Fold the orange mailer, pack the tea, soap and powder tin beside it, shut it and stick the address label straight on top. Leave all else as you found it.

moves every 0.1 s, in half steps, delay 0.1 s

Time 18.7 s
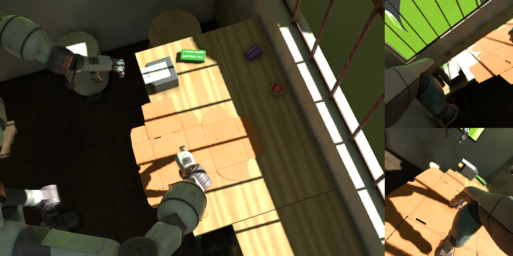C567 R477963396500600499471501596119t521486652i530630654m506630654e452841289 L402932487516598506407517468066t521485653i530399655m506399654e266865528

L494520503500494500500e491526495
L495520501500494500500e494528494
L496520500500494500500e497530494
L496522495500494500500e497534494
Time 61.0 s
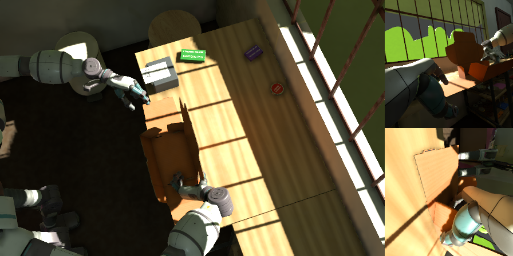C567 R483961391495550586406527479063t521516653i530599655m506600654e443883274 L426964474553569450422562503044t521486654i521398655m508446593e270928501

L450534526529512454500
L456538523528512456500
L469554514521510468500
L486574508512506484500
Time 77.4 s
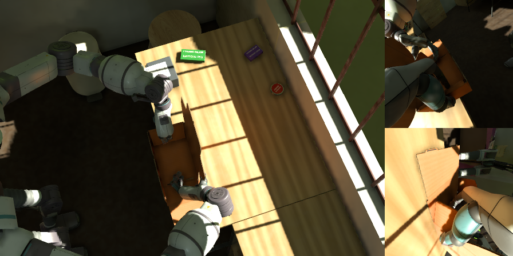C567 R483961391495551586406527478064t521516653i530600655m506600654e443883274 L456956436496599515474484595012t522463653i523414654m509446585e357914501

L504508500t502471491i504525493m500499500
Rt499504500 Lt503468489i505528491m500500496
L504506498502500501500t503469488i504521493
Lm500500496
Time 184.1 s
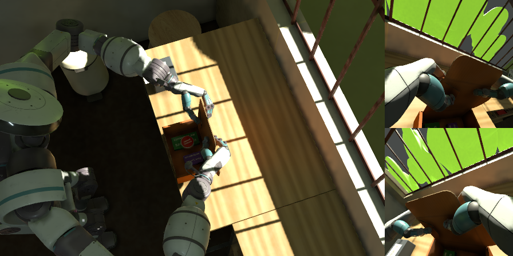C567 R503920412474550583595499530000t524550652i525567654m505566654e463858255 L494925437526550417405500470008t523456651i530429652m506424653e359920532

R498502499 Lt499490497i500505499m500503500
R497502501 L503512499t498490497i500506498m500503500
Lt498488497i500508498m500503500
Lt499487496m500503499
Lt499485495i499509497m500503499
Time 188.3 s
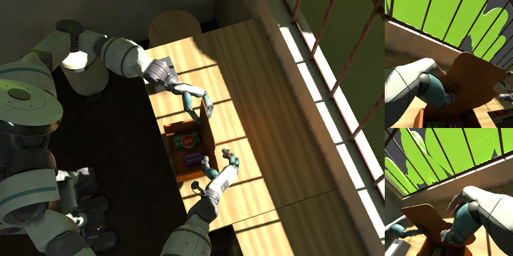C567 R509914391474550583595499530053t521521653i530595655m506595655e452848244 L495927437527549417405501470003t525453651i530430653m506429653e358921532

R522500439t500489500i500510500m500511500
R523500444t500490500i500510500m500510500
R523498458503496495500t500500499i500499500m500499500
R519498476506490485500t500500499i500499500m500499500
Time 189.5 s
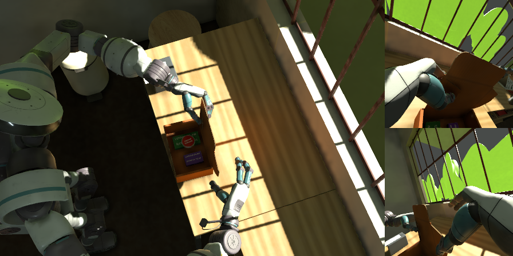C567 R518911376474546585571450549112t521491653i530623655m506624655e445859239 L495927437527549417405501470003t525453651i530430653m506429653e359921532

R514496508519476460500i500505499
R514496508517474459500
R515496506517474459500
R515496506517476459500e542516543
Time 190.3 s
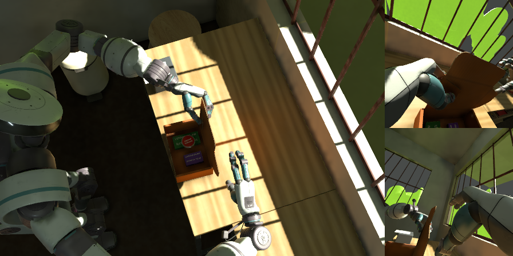C567 R522908378470541586508411545119t521487652i530629654m506629655e461869254 L495927437527549417405501470003t524453652i530430653m506429653e358920532

R507500504504492489500
R503502502 Lt501475489i499516493m500506497
hold
hold
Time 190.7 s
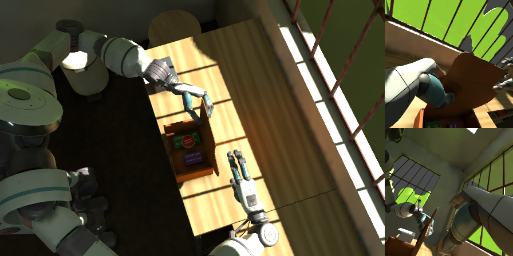C567 R523907379469540586497409542119t521487652i530629654m506629655e464871259 L495927437527549417405501470003t525453651i530429653m506429653e359920532

hold
L499516497t499477490i499518493
R503502502
R505502503
hold
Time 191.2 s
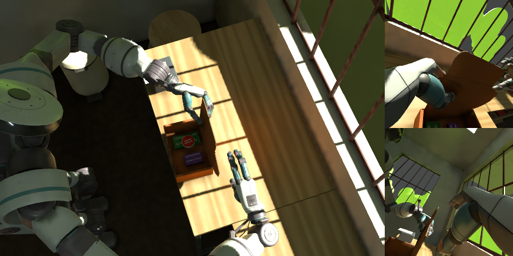C567 R523907379469540586498409542119t521487652i530629654m506629655e464871259 L495927437527549417405501470003t525452651i530428654m506429653e358921532

hold
R500502504
R491502527500502500500
R481502552500506500500
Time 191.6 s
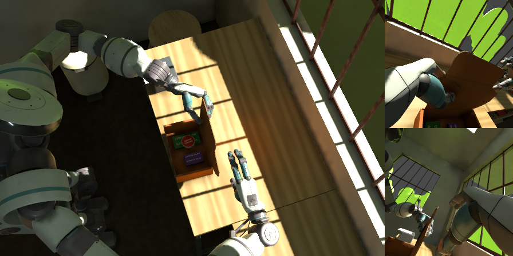C567 R523907380469540586498409542119t521487652i530629654m506629655e465871259 L495927437527549417405501470003t525452651i530429654m506429653e358921532

R475502566500508500500
R474502561499508502500t500501500i500499500m500499499e504504505
R478504538497506512500e501496498
R483506513496504523500t500502501m500499500
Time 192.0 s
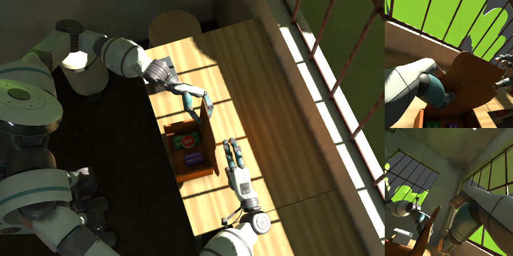C567 R518908392472541587500409542119t521487652i530628654m506629655e465873260 L495927437527549417405501470003t525452651i530429654m506429653e358921532

R485506494492502530500i500499500m500499500
R485508486491500534500
R483508493491500534500m500499500
R481512505490500536500t502501500m500499500
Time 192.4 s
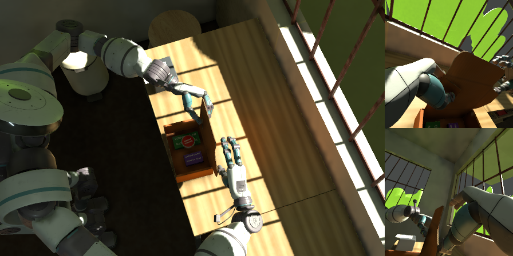C567 R514908392466539586519414547117t520490653i530626654m506627654e463871258 L495927437527549417405501470003t525452651i530429654m506429653e358921532

R480512514490500536500t503500500
R479514520492500537500t503502500i500498500m500498500 Lt498477491m501507497
R475514532493500535500t503502501
R473514542492502533500t503505501i500497500m500498500
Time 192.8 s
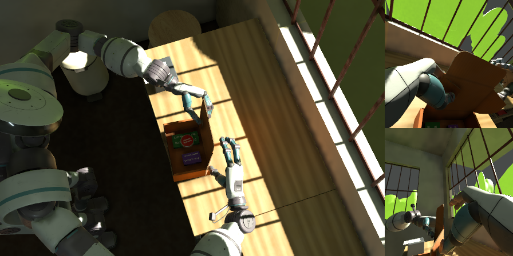C567 R510910394456534583540425552116t519489652i530626654m506626654e462871256 L495927437527549417405501470003t525452651i530429654m506429653e358921532

R476510553495502520500t503507501i500495500m500495500e513504517
R481506556t502505502i500497501m500498501
R490502550502500497500t502516503i500491502m500495501
R497502537503500490500t502513502i500493501
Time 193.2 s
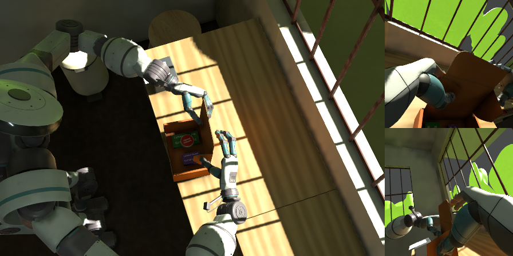C567 R504912403451530582551434555108t520493653i530621655m506622654e465872260 L495927437527549417405501470003t525452651i530429654m506428653e358921532

R500500528503502490500t501506500i500497500m500498499
R502500524504502489500m500500499
R504502521504500486500t500501500i500501500m500499500
R506502517504500486500t499505500i500498500m500498500
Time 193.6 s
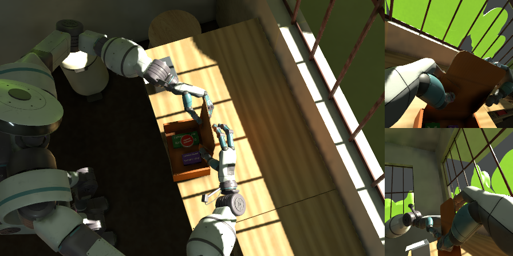C567 R504912409453532583546429553097t522500654i530616655m506620654e467874263 L495927437527549417405501470003t525452651i530428654m506428653e359921532

R507502511504502486500t499507500i500496500m500497500
R506502510504500486500t499507500
R505502507503500490500t499508500i500496500m500497500
Rt499509500i500495500m500496500 Lt497479491i499519492
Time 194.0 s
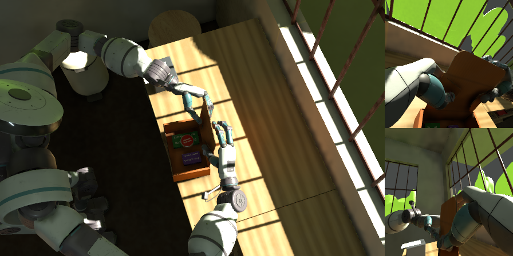C567 R504912412457535583538423552090t523504654i530612655m506617654e468876265 L495927437527549417405501470003t525452651i530428654m506428653e359921532

Rt499510500i500494500m500495500
Rt498494499i500504499m500499500
Rt498491499
R501500498499500502500t497490499m500501500
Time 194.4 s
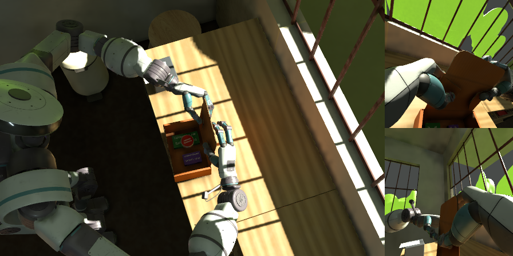C567 R505912412458535584537422551081t523510654i530608655m506613654e468876265 L495927437527549417405501470003t525452651i529428654m506428653e359921532

R499502486497500512500t497490499i500505500m500503500
R500502472496498523500t497489499i500507500m500506500
R500502465494500526500t497486498i500509500m500510500
R500500468493500524500t498488498i500507500 Lt497485494i500514494m500505497
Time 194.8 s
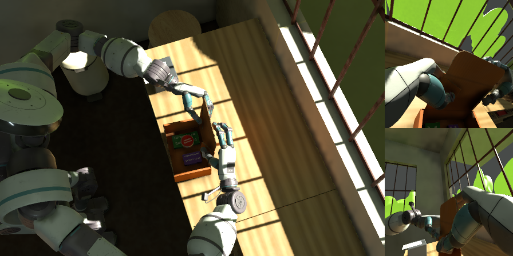C567 R504912410455533583543427552101t521496653i530617655m506616654e467875263 L495927437527549417405501470003t525452651i529428654m506428653e358921532

R499500481496500514500m500505500 L499514497t499495499i500504499m500502500
Rt500498500 L501512498t500501500i500499500m500499500
Rt501504501 L503510499
Rt502506502 L503506499i500499500m500499500
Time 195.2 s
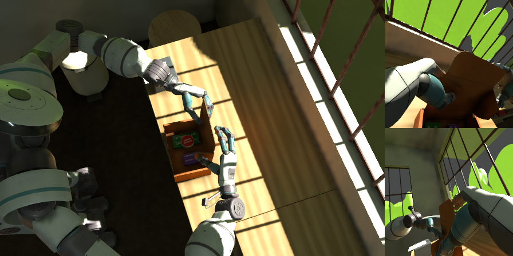C567 R504912405451530582551434554119t519483651i530624655m506624654e465873260 L495927437527549417405501470005t526453652i530427654m506428654e358921532

Rt502507502 L501498498t499500500i500499500m500499500
Rt502507502 L501496498t499502500i500497500m500496500
Rt501506502 L500494500t498509500i500492500m500491500
Rt500505501 L502494501t498506500i500496500m500497500
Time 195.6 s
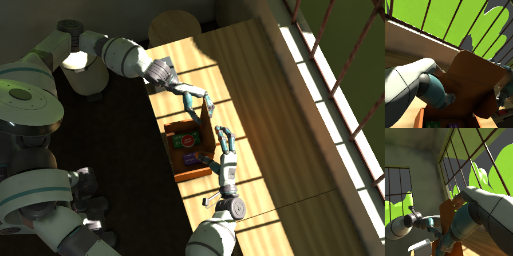C567 R504912405451530582551434555115t522489652i530624655m506624654e465873260 L495927437526550417405500470009t525455652i530425654m506425654e359921532

L501494503500502500500t498509501i500496500m500496501
Rt500502499 L498496511500504500500t498509501i500498500m500498500
Rt500501499 L493496540500508500500t498512501i500493500m500493500
Rt500500499 L485496570500510500500t498512500
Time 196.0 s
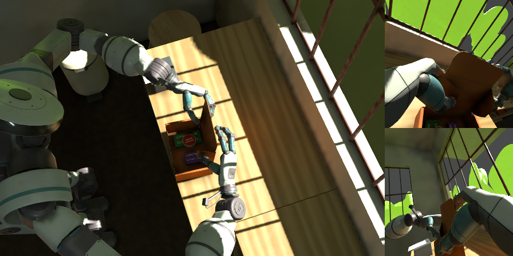C567 R504912405451530582551434554110t522494653i530624655m506624654e465873260 L495926438525550417404500471025t522465653i530419654m506419654e359919533

Rt500499500 L477500595500508500500t498508500
L472504592502504497500t500497500i500502500m500502500
Rt500499501 L470510555507500483500t501493500m500504500
L471514511514498471500i500504500
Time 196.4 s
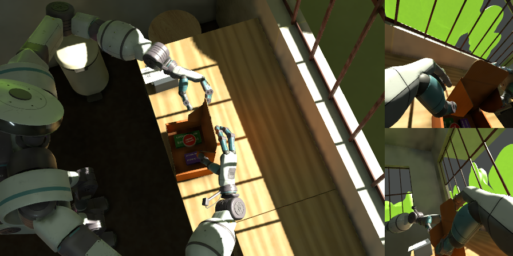C567 R504912405451530582551434554111t522493653i530624655m506624654e465873260 L491926455522550416403502476041t520476653i530414654m506414654e350904543

R501502498 L472516488517500463500t500495500i500504500m500504500
Rt499500500 L473514487516504461500t500497500m500504500
L474516489513508461500t500497500i500504500m500504500
L474516489512510463500t500497500i500504500m500504500
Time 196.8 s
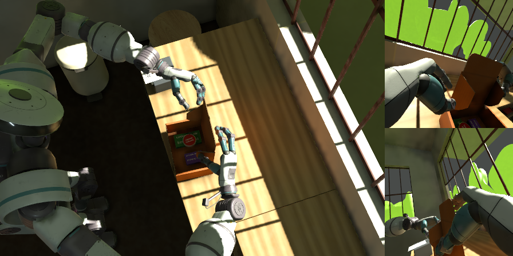C567 R504912405451530582551434554112t522492653i530624655m506624654e465873260 L485928456534553422407528478028t521468653i530419654m506419654e341904543

Rt499500500 L477516491513512466500t500497500m500504500e513436529
Re503494502 L479514492512514468500t500497500i500504500m500504500e523434528
L480514495515518467500t500496500i500504500m500504500e526446520
L477516491515524467500i500504500m500504500
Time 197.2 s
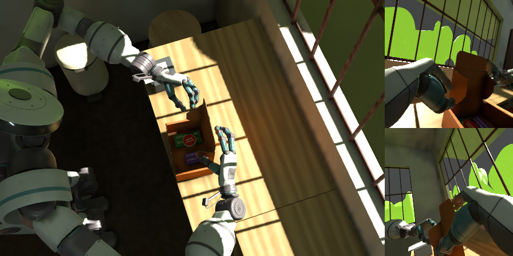C567 R504912405451530582551434554113t522491653i530624655m506624654e465873260 L481931454542550425416553489020t521464653i530423654m506424654e342895547

Rt499501500 L477514491517528466500t500496500i500504500m500504500
L477514491520530465500t500496500i500504500m500504500
L479512492524534467500t500496500i500504500m500504500
L479512492525538468500t500496500i500504500m500504500
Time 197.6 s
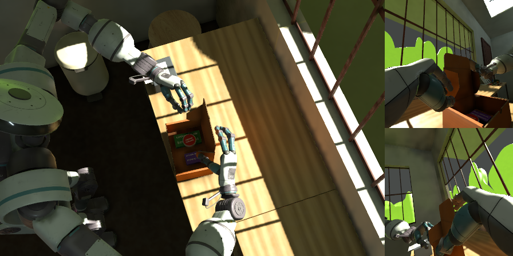C567 R504912405451530582551434554113t521491653i530624655m506624654e465872260 L475934453541550424433573511011t522460653i530428654m506429654e347888549

L481512493529542471500t500496500i500504500m500504500
L482512492531544472500t500496500i500505500m500504500
L484510491533548475500t500496500i500504500
L484510491535548476500t500496500i500503500
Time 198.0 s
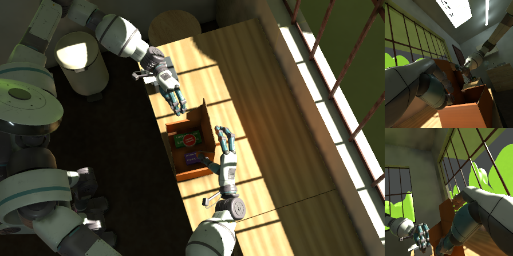C567 R504912405451530582551434554113t521491653i530624655m506624654e465872260 L470937451532557424459581543002t522455653i530433655m506434654e355884550

L491506495528536484500t499496500
Lt499496500
Lt500499500
Lt501491497i500507497m500503499
